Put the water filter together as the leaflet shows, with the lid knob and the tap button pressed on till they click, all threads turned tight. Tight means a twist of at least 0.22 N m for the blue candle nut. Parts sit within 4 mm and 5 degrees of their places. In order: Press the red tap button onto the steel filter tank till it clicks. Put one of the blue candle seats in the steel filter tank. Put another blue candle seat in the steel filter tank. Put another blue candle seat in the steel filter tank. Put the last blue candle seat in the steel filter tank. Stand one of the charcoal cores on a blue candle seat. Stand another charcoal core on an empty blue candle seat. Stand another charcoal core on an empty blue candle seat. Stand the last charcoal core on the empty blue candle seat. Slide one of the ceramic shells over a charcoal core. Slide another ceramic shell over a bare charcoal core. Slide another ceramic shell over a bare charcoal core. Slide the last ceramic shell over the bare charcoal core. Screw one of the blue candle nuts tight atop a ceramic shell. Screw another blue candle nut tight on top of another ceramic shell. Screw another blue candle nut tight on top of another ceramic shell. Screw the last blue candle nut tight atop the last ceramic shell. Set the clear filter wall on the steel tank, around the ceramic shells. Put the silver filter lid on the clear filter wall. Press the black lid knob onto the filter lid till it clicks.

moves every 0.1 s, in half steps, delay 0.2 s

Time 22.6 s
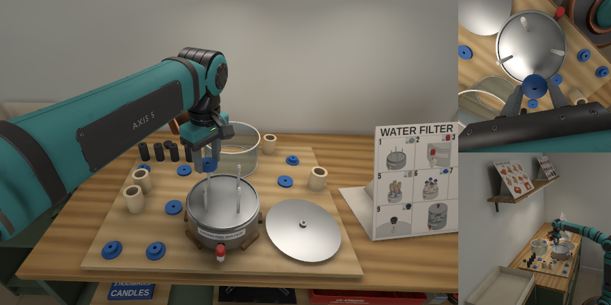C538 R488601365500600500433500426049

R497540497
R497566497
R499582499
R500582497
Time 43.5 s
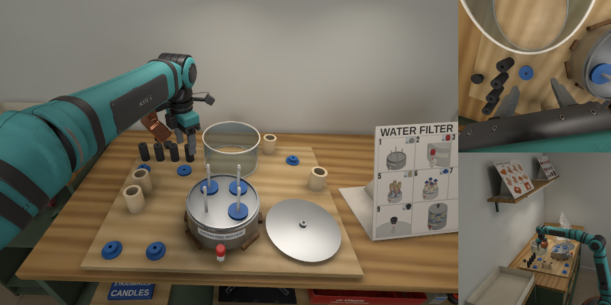C538 R467614400500600499562499421064

R490586503
R496552499
R498526499
hold
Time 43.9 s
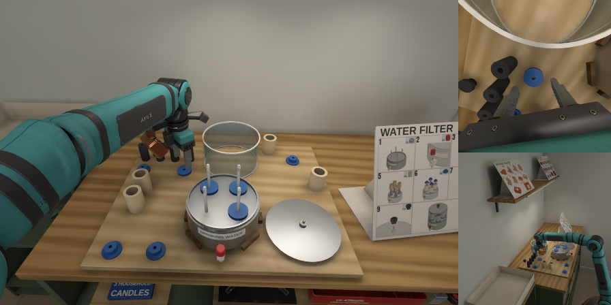C538 R464632403500600500562500421064

hold
hold
hold
R498512499
R497526500
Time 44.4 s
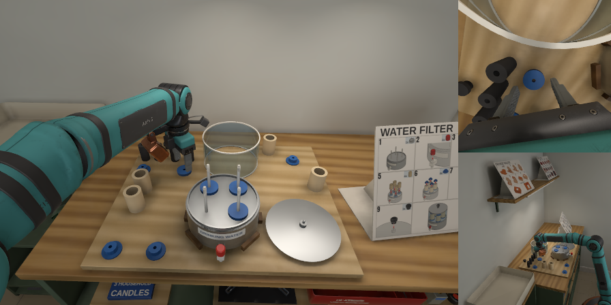C538 R464633404500600500562500421064

R497536500
R498534499
R498528499
R500520497
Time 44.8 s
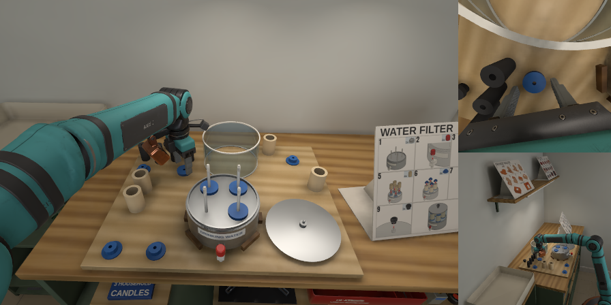C538 R463638404500600500562500421064

hold
hold
hold
R498498499500500500478
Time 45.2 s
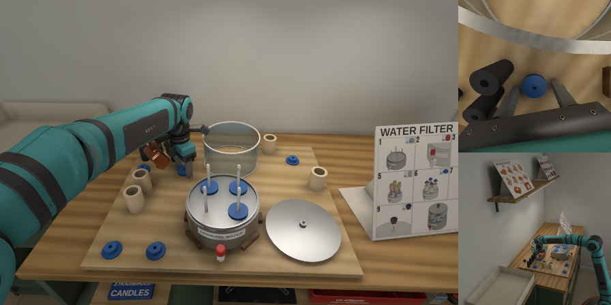C538 R464641404500600500562500421064

hold
hold
hold
hold
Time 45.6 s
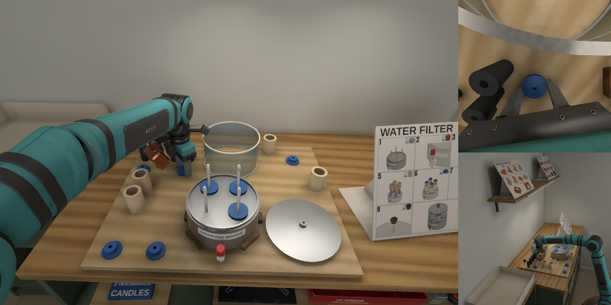C538 R464641404500600499562500421047

R498498499500500500492
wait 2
R499474494
R502448491
R511418470
R519400446
R528394425
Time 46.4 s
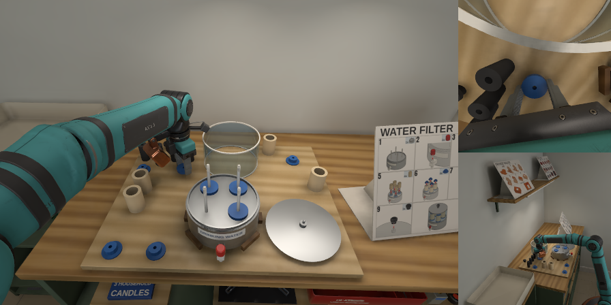C538 R464635403500600500562500421047

R532390413
R536392409
R537392407
R536392406
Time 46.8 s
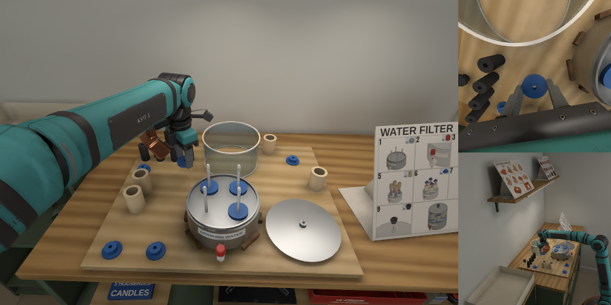C538 R469619391500600500562500421047

R537394404
R538400400
R541408395
R544434385
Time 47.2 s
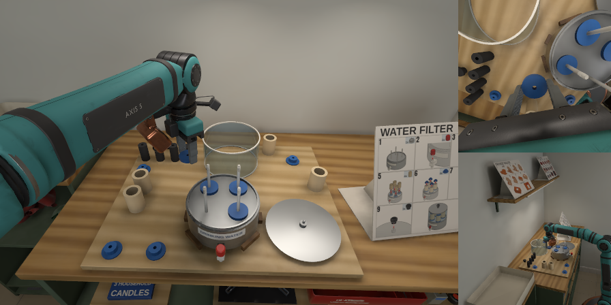C538 R474605378500600500562500421047

R548460377
R549482373
R547496379
R535512403
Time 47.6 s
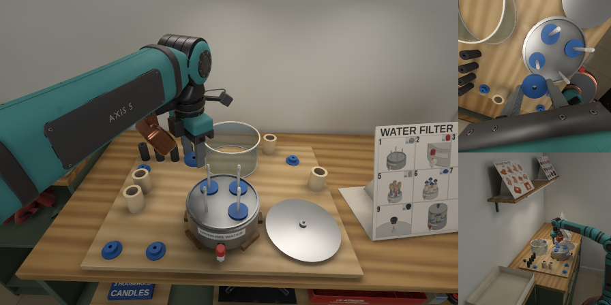C538 R482595358499600500562500421047

R523524434
R513524464
hold
hold
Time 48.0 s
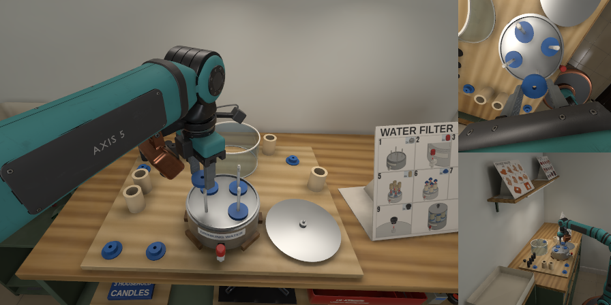C538 R487598346500600500562500421047

hold
hold
R498504496
R498510496
R497512498
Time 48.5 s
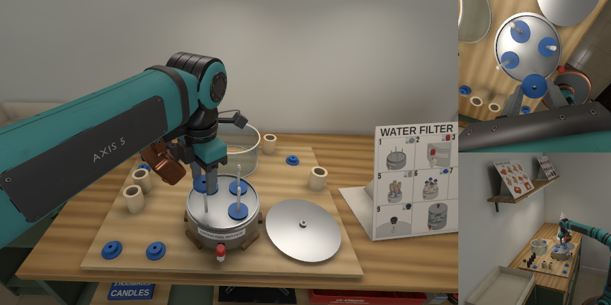C538 R488599345500600499562500421047

R497512498
hold
hold
hold
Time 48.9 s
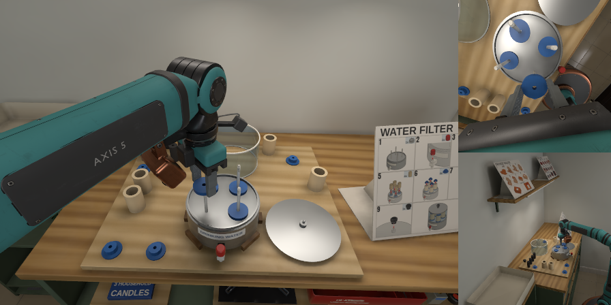C538 R487601345500600499562500421047

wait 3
R500518497
R500542497
R500568497
R497580498
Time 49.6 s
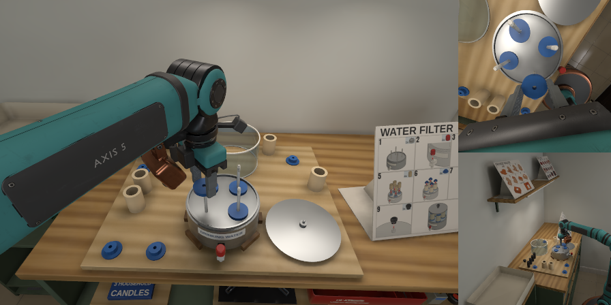C538 R488602345500600500562500421047

R497580498
R497572498
R498556496
R500538497500500500517
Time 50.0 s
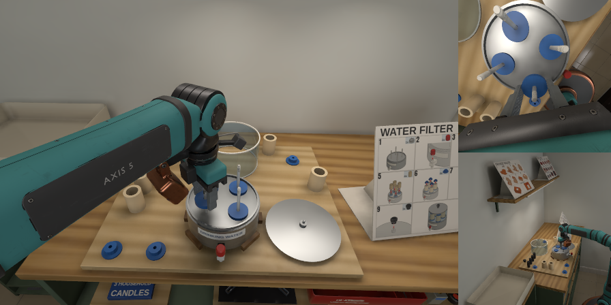C538 R487614345500600499562500421047

R500522497
hold
hold
hold
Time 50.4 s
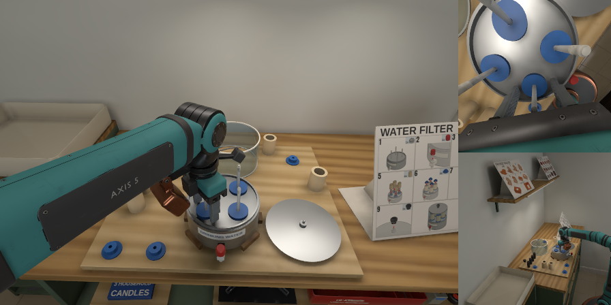C538 R488621345500600499562500421064

hold
R498468499
R498434499
R497398498
R497376498
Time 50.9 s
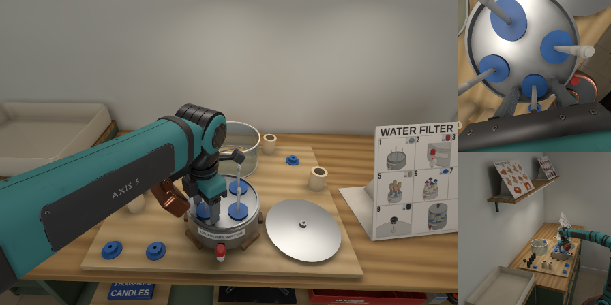C538 R488620345500600499562500421064

R493366505
R485368519
R466402550
R444442581500500500495
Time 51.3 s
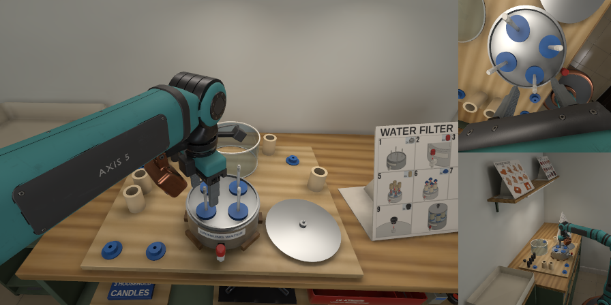C538 R487601346500600499562500421064

R429476604
R422494616500500500495
R422512616
R422526616502500501496
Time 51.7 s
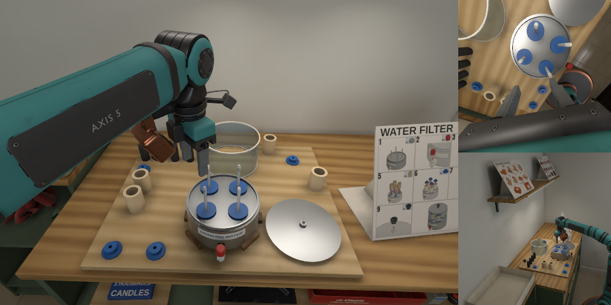C538 R479592358500600499562499421054

R423540615
R424548613503500500495
R423550612
R424552611502500501497
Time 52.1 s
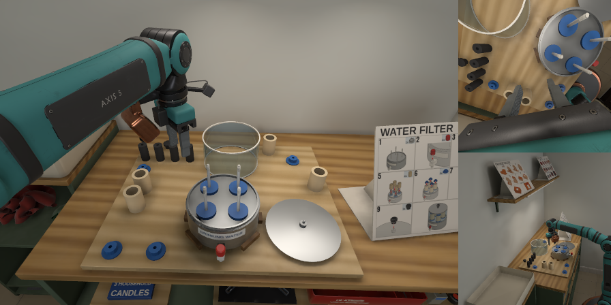C538 R468596377500600499561499421045

R424552611
R426552612
R425552612
R425552612
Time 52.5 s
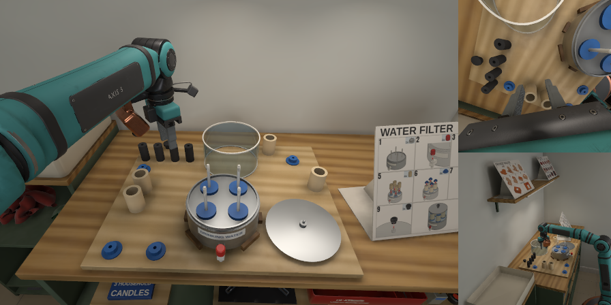C538 R456604394500600499561499421042

R428552606
R432554597
R449554572
R467550545
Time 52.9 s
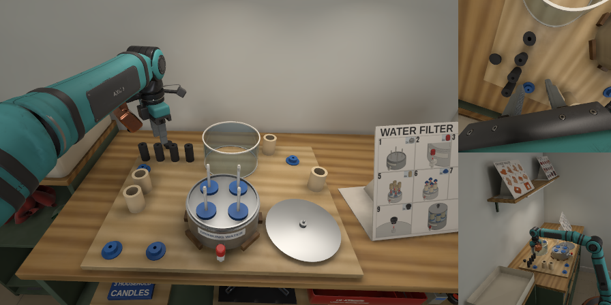C538 R446612410500600499561499421042

R484534520
hold
hold
hold
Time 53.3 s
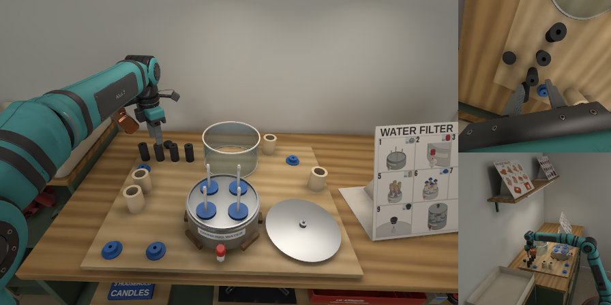C538 R440620420500600499561500421042

hold
R498514499
R497532500
R497544500
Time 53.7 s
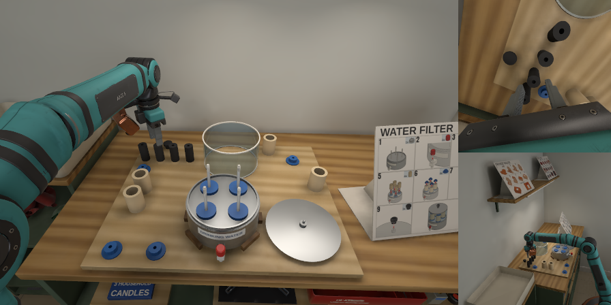C538 R440621420499600500562500421042

R497544500
R498536499
R500526497
R500514497
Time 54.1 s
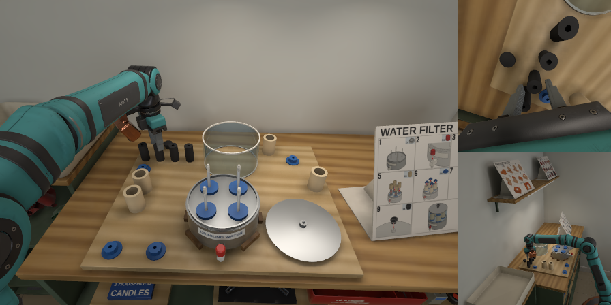C538 R439628420499600500562500421042

hold
hold
R497498498501500498479
hold
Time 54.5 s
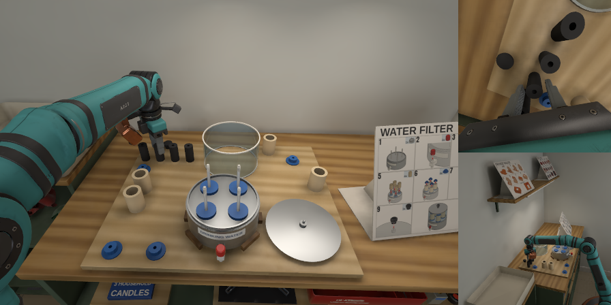C538 R440631420499600500562500421042

hold
hold
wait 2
R500472497500500500490
R500444497
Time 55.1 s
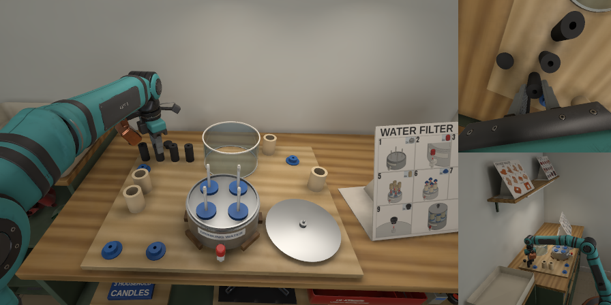C538 R439631420500600500562500421029

R502408494
R507386485
R525386458
R543398429
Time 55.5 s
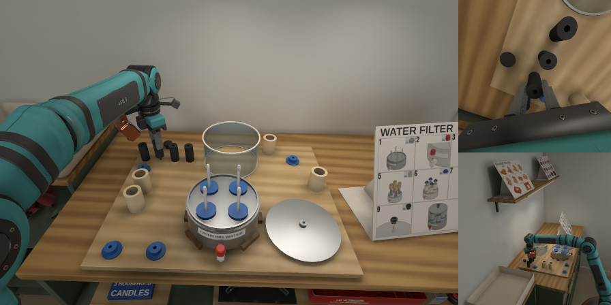C538 R440622420500600500562500421029

R560418404
R568436391
R571446383
R572450381
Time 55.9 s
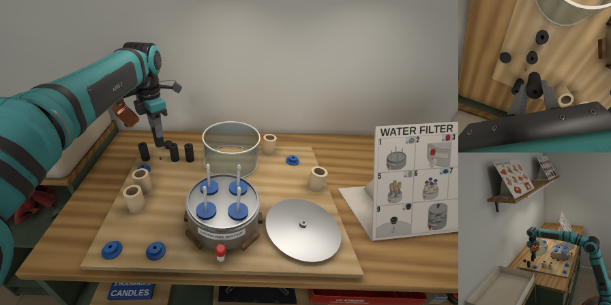C538 R446607410500600500562500421029

R574450380
R572452379
R572452379
R574452380
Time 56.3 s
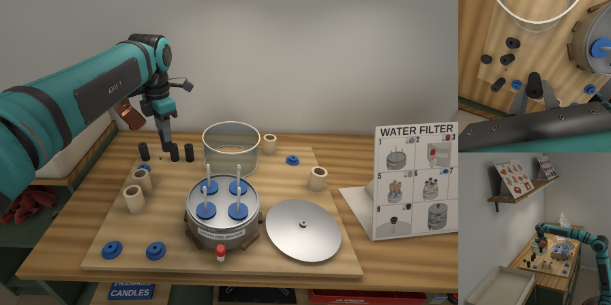C538 R458599392500600500562500421029

R574452380
R574450380
R574450380
R574454380
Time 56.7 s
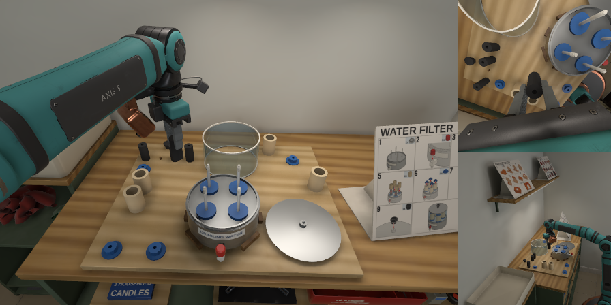C538 R470592373500600500562501421029

R572462381
R568474388
R553496412
R535512439
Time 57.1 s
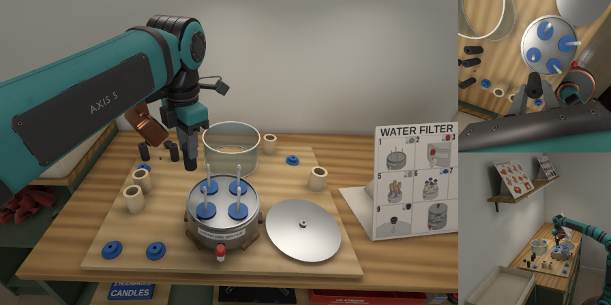C538 R481586355500600500562501421029

R519518466
hold
hold
hold
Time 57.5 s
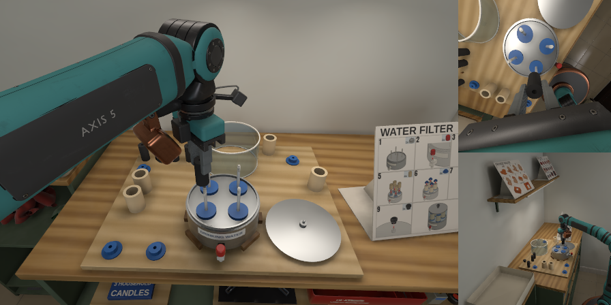C538 R487587346500600500562500421029

hold
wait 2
R500504497
R500510497
R498514499
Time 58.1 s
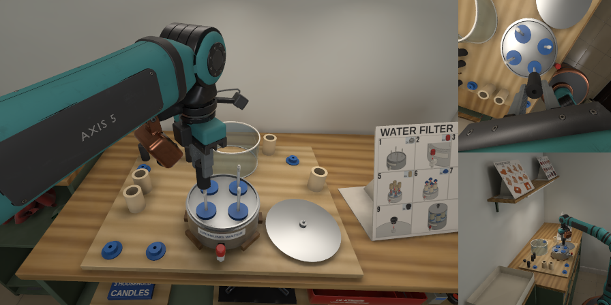C538 R487588345500600500562500421029

R497512498
hold
hold
hold
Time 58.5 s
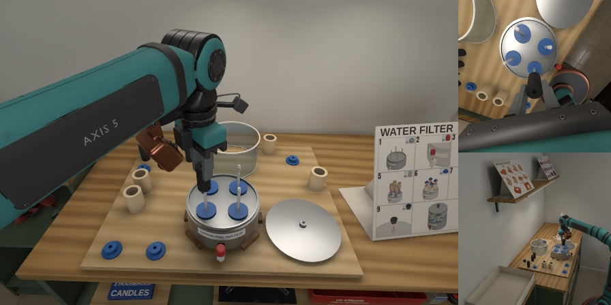C538 R487590345500600500562500421029

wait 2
R500518497
R500538497
R500562497
R497572498
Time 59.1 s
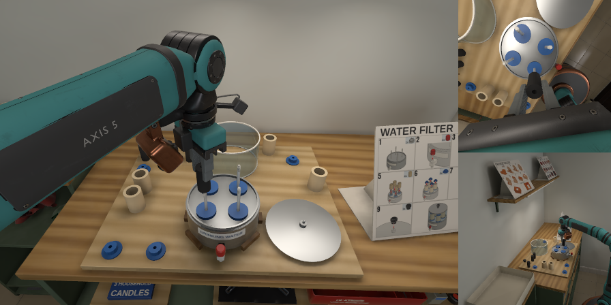C538 R487592345500600500562500421029

R497572498
R497564498
R498548496
R498532496500500500513
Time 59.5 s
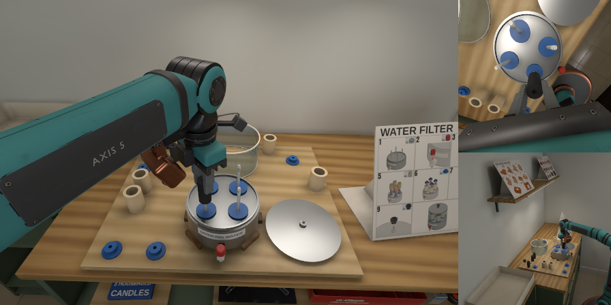C538 R487603345500600500562500421029

R498518496
hold
hold
R498498499
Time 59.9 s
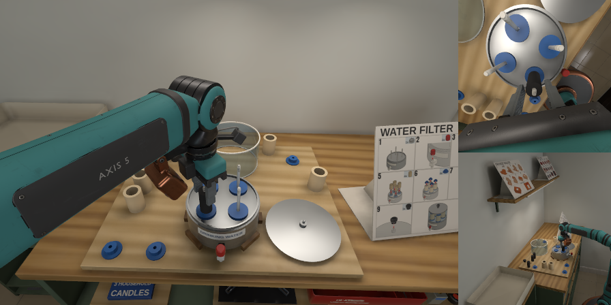C538 R487608345500600500562500421042

hold
hold
R498466499
R497434500
R487404510500496500500
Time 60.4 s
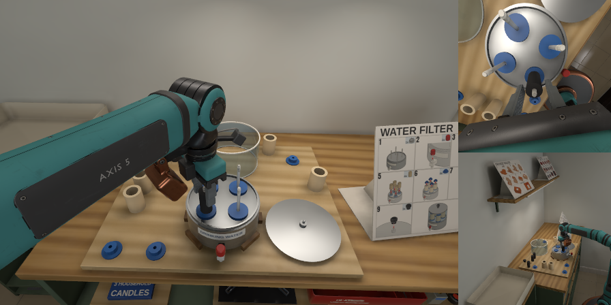C538 R487609345500600500562500421042

R472396529500492500500
R449422559500488500500
R428458586500482500500
R413496602500480500500
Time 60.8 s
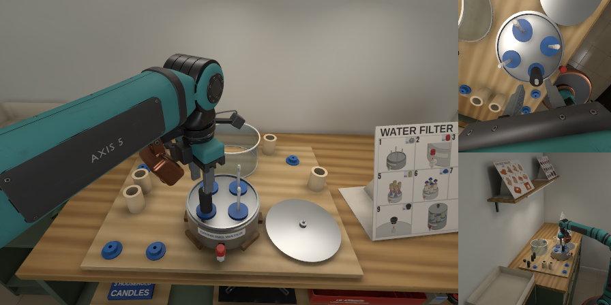C538 R485595348500600500563500423042

R407520610500478500500
R404534610501478501500
R404538610501476501500
R404542611501476501500
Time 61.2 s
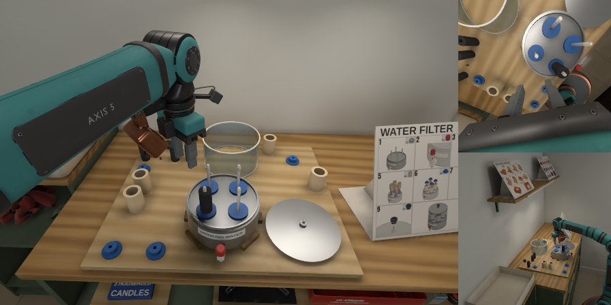C538 R473594364501600499571499430042

R405544610501476501500
R405544611501478502500
R406542610501478502500
R405542610501478502500
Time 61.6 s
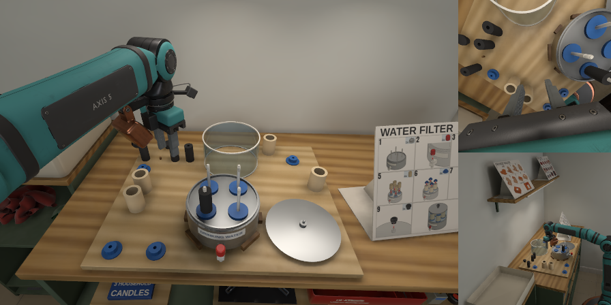C538 R458601381500600499579499439042

R404542611501476502500
R405544610500476500500
R406544611502478499500
R409544607502478499500
